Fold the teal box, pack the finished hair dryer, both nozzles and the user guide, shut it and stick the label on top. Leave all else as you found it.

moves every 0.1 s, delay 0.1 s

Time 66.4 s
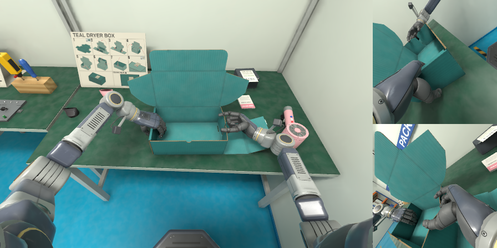C551 R536633364401511501501501600047t520504625i518589626m506544573r490540565l479539559e583626261 L463652361511599503401511500025t515474624i521434625m504433625r488433621l471430609e406604292 E500550

R497486501 L497499498
R498477501 L497498499t500496500i500505500m500505500r500504500l501505500
R500474498499500499500t499498500i500502500m500500501r500500501l500500501 Lt500494500i500507500m500506500r500504500l501505500
R505481496500500493500 Li500507500m499506500r500504500l500505500
R510490496501499487500 Lt500495500i500506500m499505500r500504500l500505500
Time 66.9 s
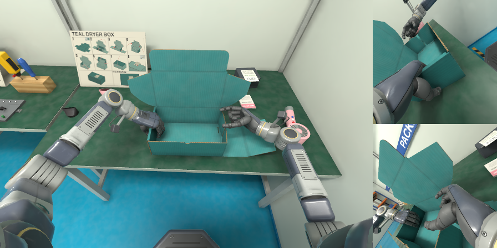C551 R537623363402518500501502600051t515502625i515592625m506544574r490540566l479539560e588624258 L462651359510600501400510500010t515468625i521442626m504442626r487439621l472439609e405603290 E500550

R513494496501499485500e521486501 L497500499t500500499i500507500m500506500r500504500l500505500
R512495496500499485500 L493500499i500507499m500506499r500504500l501505500
R512495497500500484500 L487500499t500498499i500502499m500501499r500505500l501506500
R511494497501500484500 L483500499t501491498i499503498m500500499r500509500l501506500
R511494497501499484500 L480500499t502485496i499504498m500500499l500503500
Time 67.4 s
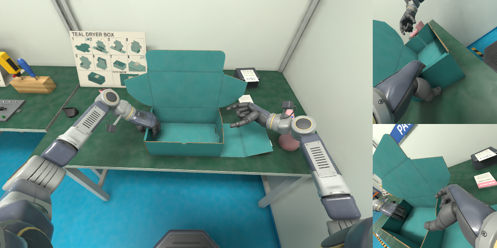C551 R544622361410544500500501600051t515502625i515592625m506544574r490540566l479539560e598616258 L457651359510599500401510500007t515468624i521447625m504445625r487446622l472445610e403602289 E500550

R512495497500499484500 L480500499t502482495i499506498m501503499r500502499l501502499
R511495497500500484500e518481504 L482500499r501504498l501502499
R511495497501500484500e517480503 L485500500i499508497
R511495496501499484500e515480504 L488500499t500485495i500509496r501502499
R510495496500499486500e513482505 L492500499m500503498
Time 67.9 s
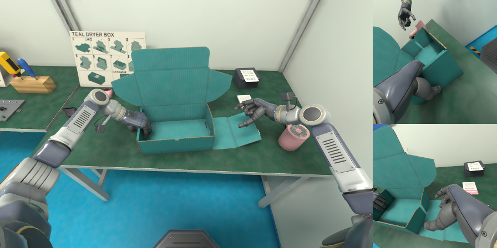C551 R552620360430571500499500600051t515502625i515592625m506544574r490540566l479539560e608606260 L448651359510600500400510500005t516465624i521446626m505446625r487447622l473447609e401602288 E500550

R506497498500500491500 L496500499
L498500499
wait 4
L500500498
hold
hold
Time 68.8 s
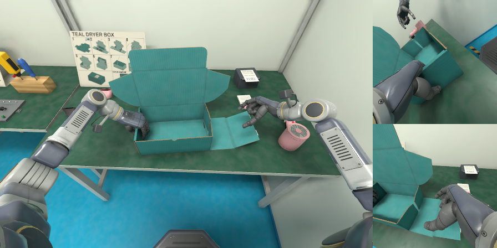C551 R553620360433575500500500600051t515502625i515592625m506544574r490540566l479539560e610603261 L447651359510600500400510500005t515465624i522446625m504446625r488447622l473447609e401602287 E500550

hold
Rt500499500i501502500m500500504r500499501
Rt500494500i502505501m499504522r500498514l501498505
Rt500490499i504511499m498526543r498510539l501500525
Rt500489499i505511499m498552545r497544553l497523545
Rt500492498i502507498m499552528r496561541l492558539
Rt500495499i502503500m500535509r499551517l492559519
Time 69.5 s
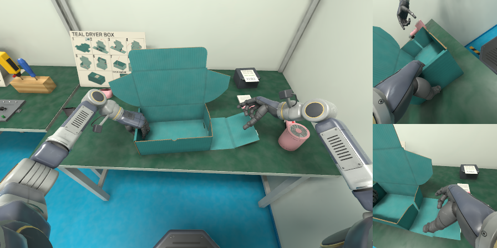C551 R553620360433575500500500600091t515490624i520604624m504588625r487575621l476560606e610603261 L447651359510600500400510500005t515465624i522446625m504446625r488447622l473447609e401602287 E500550

Ri501501500m500516500r501529501l496543497 Lt499486495i499508497m500502499l502501500
Rm500509500r501514498l500516495
hold
R501500499501499499500t500504501i500493501m500495500r500497499l501495503
R508502501502496494500t500512501i500489501m500489499r500488500
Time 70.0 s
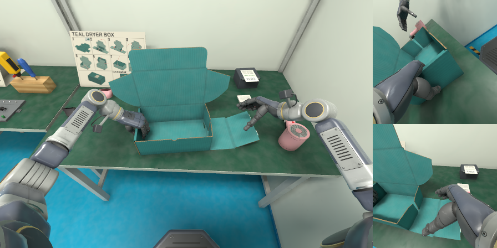C551 R553620360434575500499500600096t515488623i521605624m504605626r487607622l472602603e610603261 L447651359510600500400510500005t515466624i522446625m504446625r488447622l474447609e401602287 E500550

R516505504503493489500t500514501i500487500m500489499r500488500l500492504 Ll499500499
R519507506503492486500t500513500i500489500m500488500r500488500l500492503
R519508506504491486500t500503500i500498500m500498500l500495502 L499500499
R519507506504491486500t500508500i500495500m500495500r500495500l500497501
R519507505504491486500t500503500i500499500m500499500
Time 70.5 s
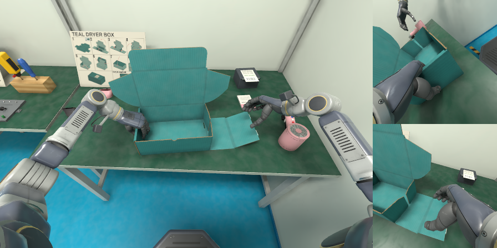C551 R563624363452587496485496599073t515503624i521590625m504591625r488589622l473591609e612597265 L447651358510600500400510500005t515466624i522446625m504446625r488447622l473447608e401602287 E500550

R518507505504491486500t500509500i500495500m500497500e504487509
R518508505503492486500t500499500i500499500m500498500
R519508505504492486500t500499500
R519509505504492486500t500497500i500501500
R518512505503497486500
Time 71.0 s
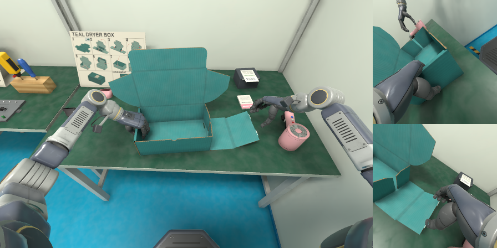C551 R575629366477597497467495594065t515507624i521587625m504588625r488588622l472590609e613592269 L447651358510600500400510500005t515466624i522446625m504446625r488447622l473447608e401602287 E500550

R517516504502503488500
R512517501500509493500
R505517498499514497500e500503496
R501520497499516499500e499505496
R500524497499515500500 Lt499486496i499507498r500503498l501500500
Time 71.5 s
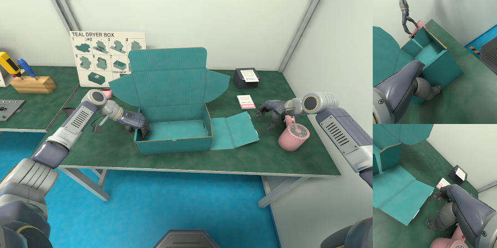C551 R582640367492600499483499599066t515507624i521587625m504588625r488588622l472590609e613593267 L447651358510600500400510500005t515465624i522446625m504446625r488447622l473447608e401602287 E500550

R500530498499509500500
R499534499500504499500
R498522499 Li499508497m500503499l499499500
R498507499500500500500
hold
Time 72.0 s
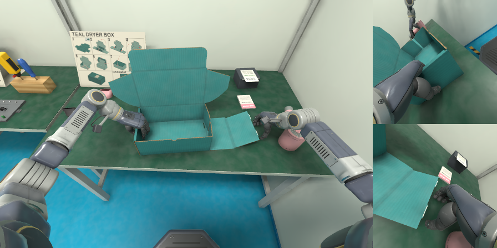C551 R581652367492600499492500600066t515507624i521587625m504588625r488588622l472590609e610600266 L447651358510600500400510500005t515465624i521445626m504446625r487447621l473446609e401602287 E500550

hold
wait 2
R500498499
hold
R500498499
hold
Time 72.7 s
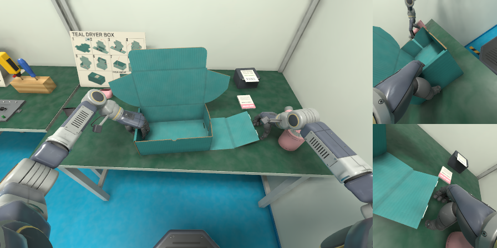C551 R582652367492600499492500600066t515507624i521587625m504588625r488588622l472590609e610599266 L447651358510600500400510500005t515465624i521446626m504446625r487447621l473446609e401602287 E500550

hold
hold
R490497499
R481494498e499499505
R480487498e501495506
R483481498e502493507
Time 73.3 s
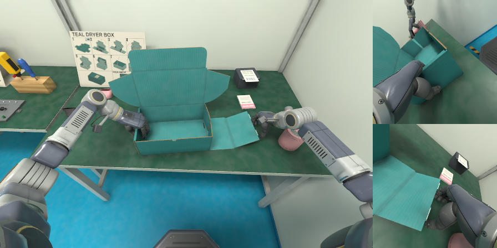C551 R576649367492600499492500600066t515507624i520587625m504588625r488588622l472590609e610599267 L447651359510600500400510500005t515466625i521446626m504446625r487447621l473446609e401601287 E500550

R481479498
R479481498500499501500
R480488498500495503500i502500500
R482496497500492504500
R484500498501491505500 Lt498486496r501502499
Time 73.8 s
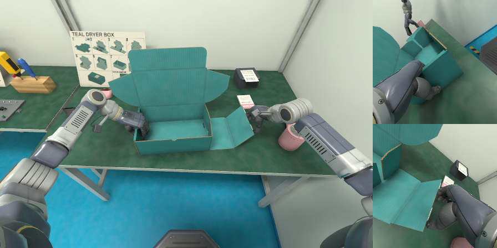C551 R567641366489599499488499599066t515507624i521588625m504588625r488588622l472590609e610597270 L447651359510600500400510500005t515466625i521446626m504446625r487447621l473446609e401601287 E500550

R485500498501490506500
R486494498502487506500
R487489497503484506500i500499500
R488487497503482506500e500498503
R488487497504482506500e499498506
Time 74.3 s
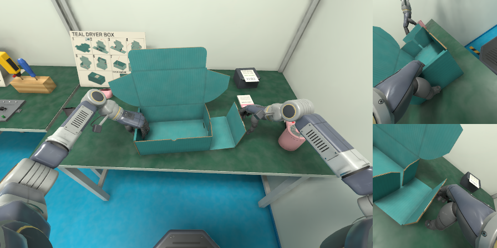C551 R559638365478598499465493593066t515506624i521588625m504588625r488588622l472590609e610598270 L447651359510600500400510499005t515466625i521446626m504446625r488447621l473446609e401601287 E500550

R487485498505482505500
R484484499505482504500
R482483499505483504500
R483484498505483504500
R483484498505482504500
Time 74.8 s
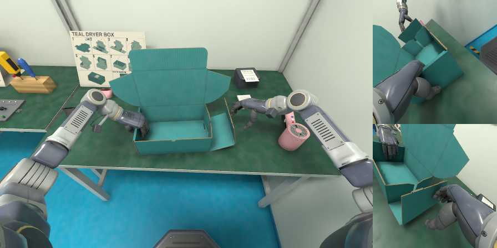C551 R550629365469595499435480573065t515506624i521586625m504588625r488588622l472590609e607598275 L447651358510600500400510500005t515466625i521446626m504446625r488447621l473446609e401601287 E500550

R483484499505483504500i501502501
R481488499505484503500
R479493499506484503500e491497517 Lt499486495i500506498r500502499
R478495499506484502500
R478496498506485501500
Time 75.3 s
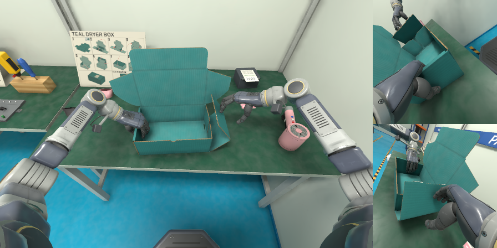C551 R540623364465593498418470549066t515506624i521587626m504588625r488588622l472590609e603596284 L447651358510600500400510500005t515466625i521446626m504446625r488447621l473446609e401601287 E500550

R479495498506485502500i501501499
R479496499505485502500
R480499499505485501500
R481502499506486501500
R482504499506486500500
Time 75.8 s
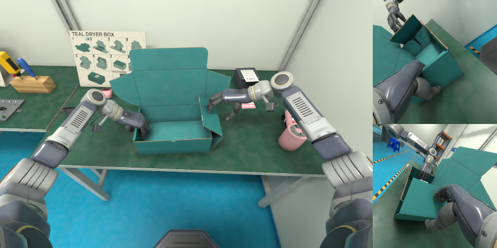C551 R529622364463593497409464520066t515506624i522588625m504588625r488588622l472590609e595596292 L447651358510600500400510500005t515466624i522446626m504446625r488447621l473446609e401601287 E500550

R482505498506486500500e485494517
R482505499506486500500e485493516
R483505499505487500500e484494516
R486507499503492496500i499499500
R490509499502498491500m500500501
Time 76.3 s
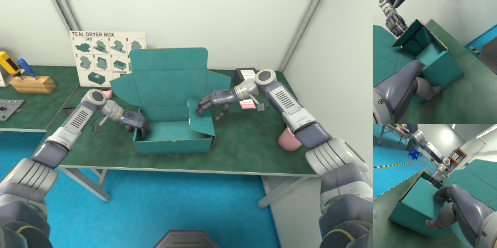C551 R519625364465594497407465492066t515506624i522588625m504588625r488588622l472590609e588593300 L447651358510599500401510500005t515466624i522446626m504446625r488447621l473446609e401601287 E500550

R492511498501500489500
R494510498501500490500
R496506498
hold
R500501499
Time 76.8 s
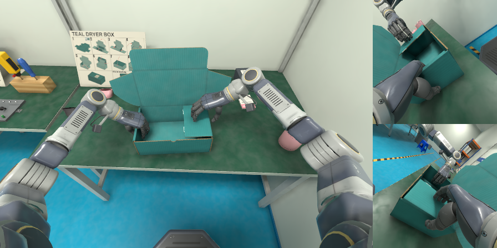C551 R516629364477597499403477492066t515506624i521587625m504587625r488588622l472590609e587591302 L447651358510599500401510500005t515466624i522446626m504446625r488447621l473446609e401601287 E500550

hold
hold
hold
R499505497500501497500t500505500i500494500m500495500r500495500l500494500
R498510495500502495500
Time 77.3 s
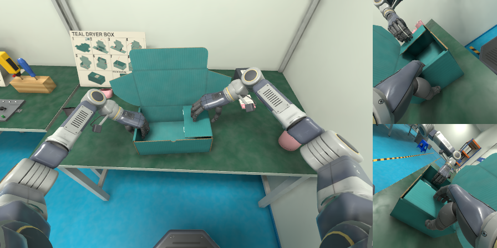C551 R516630364478598499403478492064t515507624i521586625m504586626r488587622l473589609e587591302 L447651358510599500401510500005t515466624i522446626m504446625r488447621l473446609e401601287 E500550

R498512493500502494500t500505500i500494500m500495500r500495500l500494500
R499512494501502494500t500504500i500495500m500495500r500495500l500494500
R501511496t500499500i500495500m500495500r500495500l500494500
R502510498500500499500i500495500m501500500r500495500l500494500
R503510499t501507500i500498500m500499500r500495500l500498500 Lt500486496m500504498
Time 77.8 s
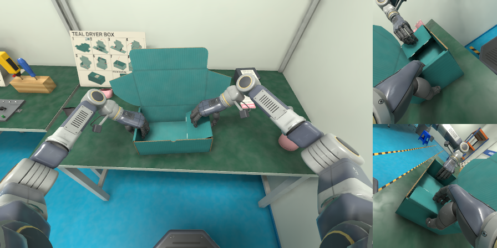C551 R516637362486599500401486495053t515510624i521577625m504581625r488578622l472577609e587593300 L447651358510599500401510500005t515466624i522446626m504446625r488447621l473446609e401601287 E500550

R503510499i500499500e499500500
R504510499t500509499i500498500m500497499r500496500l500499500
R504510499i500496500m500496500r500496500l500497500
R503509499t500504500i500494500m500496500r500496500l500496500
R503506500500500501500t500504500i500494500m500496500r500496500l500496500
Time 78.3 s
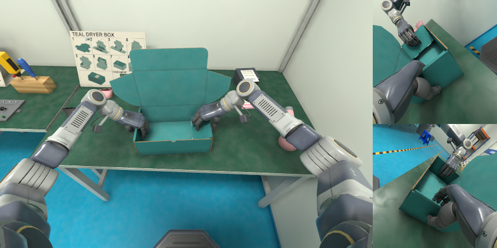C551 R518642362486599500401486495042t515519624i521574625m504577625r488573622l472575609e587595299 L447651358510599500401510500005t515466625i522446626m504446625r488447621l473446609e401602287 E500550

R504506500t500505500i500495500m500497500r500496500l500497500
R504506499500500502500t500506499i500495499m500496499r500496500l500497500
R504506499t500507499m500496499l500497500
R504506500500500501500t501507499i500495500m500496500l500497500
R504507500t501507499i500495500m500497500r500498499l500497500
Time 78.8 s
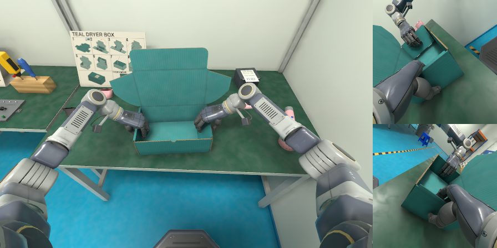C551 R519645362483598500402483495030t515526623i521570625m504571624r488569622l472570609e587597298 L447651359510599500401510500005t515466625i522446626m504446625r488447621l473446609e401602287 E500550

R504507499500500498500t500507499i500493499m500497500r500497499
R504508499500500497500t500508498i500491498m500495499l500497500
R504509499500500497500t500508498i500490498m500495499
R503508499500500496500t500508498i500490498m500495499r500497500l500498500
R503507499500500496500t501508498i500491498r500497500l500498500
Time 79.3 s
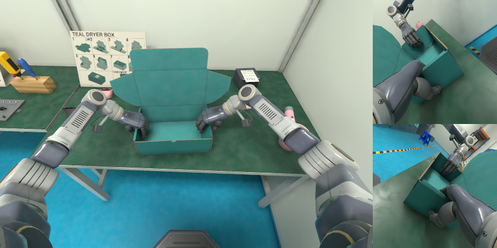C551 R521648362487599500401487494018t515533622i521565624m504566624r488566621l472566609e587597298 L447651359510599500401510500005t515466625i522446626m504446625r488447621l473446609e401602288 E500550

R503507499500500496500t501508498i500491498m500496499r500497500
R502507499500500496500t501509498i499490497m500496499r500496499l500498500
R502506499500500497500m500496499
Rt501509498i499490498m500496500r500496499
Rt501510498i500490498l501498500
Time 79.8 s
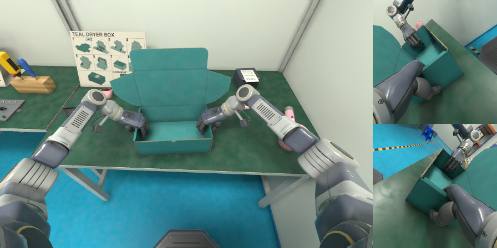C551 R521649362491600500401491494012t515536621i520562624m504563623r487563620l472564609e587596299 L447651359510599500401510500005t515466625i522446626m504446625r488447621l473446609e401602288 E500550

Rt501512496i500490497m501496499
Rt501514496i500489497m501495499r501497500l500497500
Rt501515495i499488496m500495498
Rt501515495m500495499l500498500
Rt502517494i499487496m500495499r500496499l500498500
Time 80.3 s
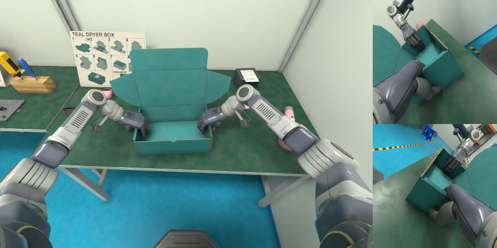C551 R522649362491600500401491495006t515538622i520559624m504560623r488560621l472561609e587596299 L447651359510600500400510500005t515466625i522446626m504446625r488447621l473446609e401601288 E500550

Ri500487496m500495499l501498500
Rt502518493i500487496m500494498l501498500
Rt502520492i500486495m500494498r500497499l501497500
Rt502521491i499485494m500494498l500498499
Rt503523490m501493498r500497499
R499504499t502520492i499487495m501495498l500498499
R500507499500500501500t502515494i500490496m500496498r500498500l501499500 Lt501486495
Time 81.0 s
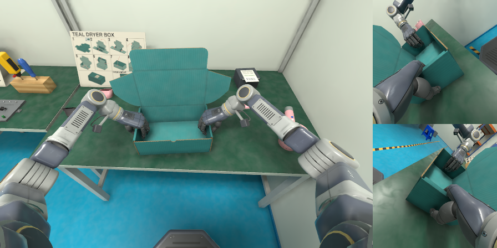C551 R522649362491600500401491494003t515539622i520557624m504558624r488558620l472559609e587596299 L447651359510599500401510500005t515466625i522446626m504446625r488447621l473446609e401602288 E500550

R500510499t501512496i500491497m500497498
R500513499500501501500t501510497i500492497m500497499
R500515499t501511497i500493498m500498500r500499500
R501517499t501511496i500494498m500499500
R501518499t501511497i500495499l499500500
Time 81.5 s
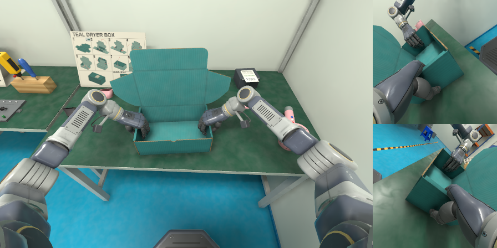C551 R522650363489599501401489495005t516537623i520556624m504557624r488558621l473559609e586598299 L447651359510599500401510500005t515466624i522446626m504446625r488447621l473446609e401602289 E500550

R501518498t501511497
Rt501510497i500496499
hold
hold
R502515498
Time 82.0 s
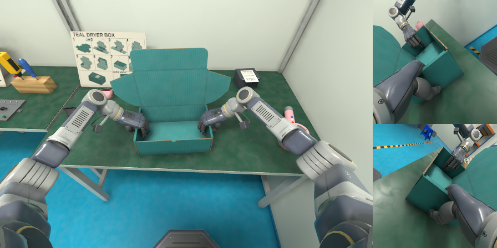C551 R521651363490599502401490495005t516536623i521556624m504557624r488558621l472559609e586598299 L447651359510599500401510500005t515466624i522446626m504446625r488447621l473446609e401602289 E500550

Rt500506498i500498499 Lt501491498i499504499m500502499r500501499
R502517498t500501500i500499500 Lt500499500i500501500m500501500r500501500
R502518498t500499500i500501500m500501500r500501500l500501500 Lt500501500i500499500m500499500r500499500l500499500
R502519498t500498500i500503500m500503500r500503500l500503500 L501501500t500502500i500497500m500497500r500497500l500497500
R503519498t500497500i500504500m500505500r500505500l500505500 Lt500503500i500496500m500496500r500496500l500495500
R503519497t500495500i500508501m500507501r500508500l500508500 Lt500506499i500489500m500492500r500491500l499491500
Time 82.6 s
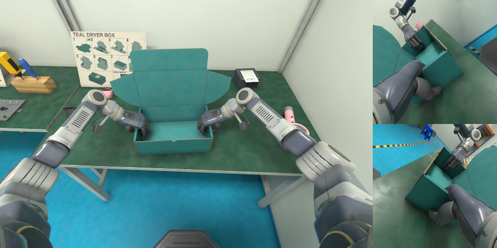C551 R521652364489599503401489495013t516531624i521559624m504561623r488561621l471562609e586599299 L448651359510599500401510500012t515469625i521442626m504442625r487443621l473442609e402602289 E500550

R503519497t500494500i500508501m500506501r500507501l501508500 Lt500510499i500487499m500488500r500491500l500488501
R504519497m500505501l502506500 Lt500506500i500490499r500491500l499488501
Rt500498501i500503500m500503501 Lr500492500l500492500
Ri500502500r500501500
Rl501501500 Lm500499500
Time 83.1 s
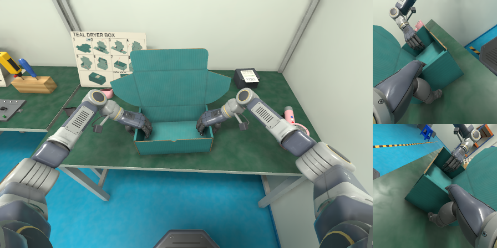C551 R521652364489599503401489495025t515526625i521567625m504567625r488567622l472569609e586599299 L448651359510599500401510500030t515476625i522430625m504431625r487430621l472428609e402602289 E500550

R504515497t500493500i500507500m500507500r500507500l501507500e497500503 L500495500500499501500t500505500i499494500m500494500r500494500l500494500
R504504497496499498500t500485500i500515500m500515500r500512500l501512500e500495504 L499483500500497503500t500514500i499486500m500485500r500487501l501488500
R503492497496500497500t500484500i500516500m500515500r500512500l501514500e502492504 L499471500500496505500t500514500i500486500m500486500r500487501l500486500
R501479498497500497500m500511500r500511500e503488505 L501462499500497507500i500491500r500490500e489481504
R500466498499500496500r500507500e505481508 L501456497500499506500l500496500e490476508
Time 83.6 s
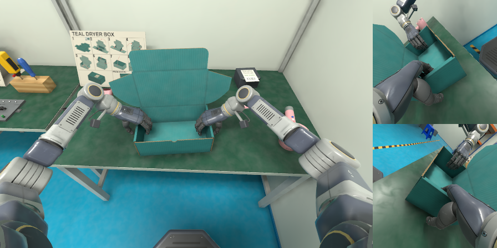C551 R522645362494600500400494495058t515511625i521584625m504583625r488582622l473584609e587595299 L447637358501600500400501495059t514490625i521416625m504416625r487416622l472414609e397597287 E500550

R499458497500500494500l500503500 L500452496500499503500e492477508
R500454497500500494500 L496454493500496501500e491483502
R503451496 L489466485500490500500e485493487
R511456490 L483478478499485500500
R526471478 L482483475500482500500
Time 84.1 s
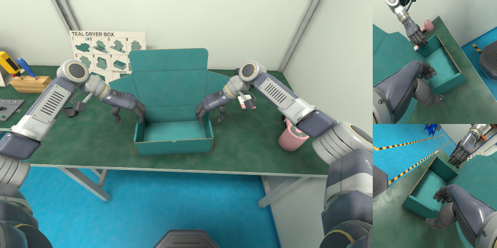C551 R524623360500600500400500495060t515510625i521584625m504584625r488585622l472587609e593582301 L442619352499600500402499481060t515491625i521416625m504416625r487415621l472413609e389590282 E500550

R538484469 L482485474500482500500
R542490466e532504467 L482486474500482500500
R541492466e529502466 L482486475500482500500
R541492466e526503464 L482487476499482500500
R541491466e523503463 L481487476499483500500
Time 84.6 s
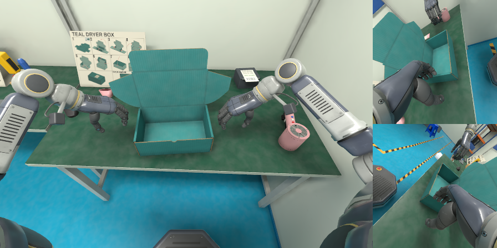C551 R548616341500600501400500495060t515510625i521584625m504584625r488585622l472587609e610584283 L431611338499600500416499445060t515491625i521416625m504416625r487415621l472413609e382594264 E500550

R541491467e520502463 L481486475500483500500
R541491466e517502462 L481486475500482500500
R541492466e514501463 L481487475500482500500
R534493472e510500469 L482487475500483500500
R518496485 L482486476499483500500
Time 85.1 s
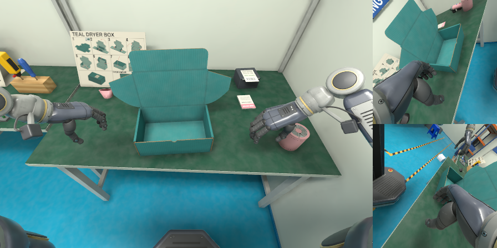C551 R568612325500600501400500495060t515509625i521584625m504584625r488585622l472587609e619585263 L421604326500600501437500422060t515491625i521416625m504416625r487415621l472413609e379595247 E500550

L481486476499482500500
L480487476500482500500e499495473
L481487475500482500500e499494472
L481486475500483500500
L484488479500486500500
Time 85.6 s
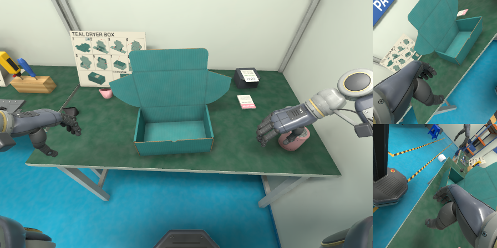C551 R569611324500600500400500495060t515509625i521584625m504584625r488585622l472587609e619585262 L411596312500600500467500406060t515491625i521416625m504416625r487415621l472413609e379593232 E500550

L492494488499492500500
hold
L500500500
hold
hold
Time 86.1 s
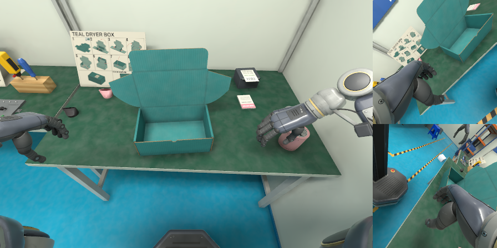C551 R569611325500600500400500495060t515509625i521584625m504584625r488585622l472587609e619585262 L409594310500600499474499403060t515491625i521416625m504416625r487415621l472413609e379592230 E500550

hold
R501500498
hold
hold
hold
B504500500
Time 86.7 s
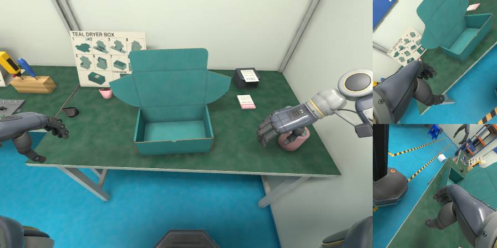C551 R569612324500600500400500495060t515509625i521584625m504584625r488585622l472587609e619585262 L409594310500600499474499403060t515491625i521416625m504416625r487415621l472413609e379592230 E500550

B513501499
B524503498
B534504498
B542505497
B549506496
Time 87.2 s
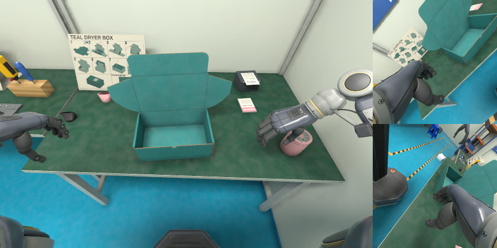C551 R569611325500600500400500495060t515509625i521584625m504584625r488585622l472587609e619585262 L409594310500600500474500403060t515491625i521416625m504416625r487415621l472413609e379592231 E500550

B554507496
B557507497
B557506496
B556506496
B553506496
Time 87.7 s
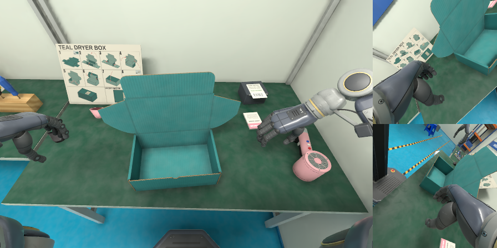C551 R569612324500600500400500495060t515509625i521584625m504584625r488585622l472587609e619585261 L409595310500600499474499404060t515491625i521416625m504416625r487415621l472413609e379592230 E500550

B547506497
B540505497
B532503498
B522502498
B511501499
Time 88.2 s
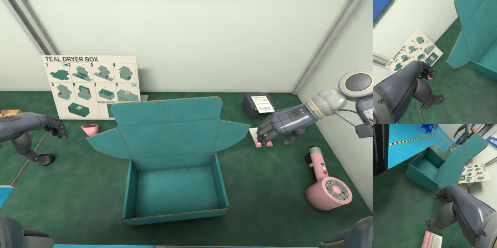C551 R569612324500600500400500495060t515509625i521584625m504584625r488585622l472587609e619585261 L409595309500600499474499403060t515491625i521416625m504416625r487415621l472413609e380592229 E500550

hold
hold
hold
hold
hold
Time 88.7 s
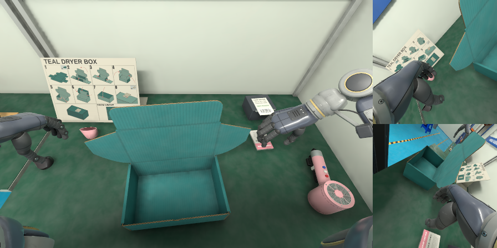C551 R569611324500600500400500495060t515509625i521584625m504584625r488585622l472587609e619585262 L409594310500600500474500403060t515491625i521416625m504416625r487415621l472413609e379592230 E500550

hold
hold
hold
hold
hold
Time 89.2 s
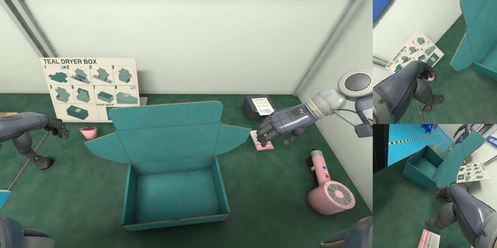C551 R569612324500600500400500495060t515509625i521584625m504584625r488585622l472587609e619585262 L409594310500600499474499403060t515491625i521416625m504416625r487415621l472413609e379592230 E500550

R508507517500499500500t500492500i500508500m500508500r500508500l500505499
R516514535500498500500t500483500i500517500m500517500r500517500l500511496
R519516542500498500500i500513501l500511496e492493531
R519516541i500507500e491490532
R519516539501498499500i500502500
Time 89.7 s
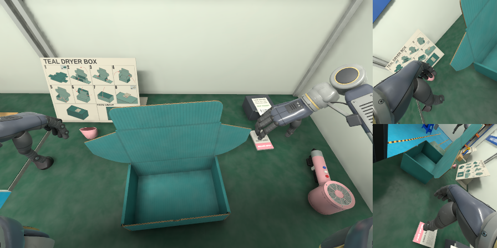C551 R576618341500600499400499492092t515493625i521599626m504600625r487601622l472598605e615582274 L409594310500600499474499403060t515491625i521416625m504416625r487415621l472413609e379592230 E500550

R518518537501498499500l500502500
R515524532501498500500
R512530524l500502499
R507536513
R502536503e492510505
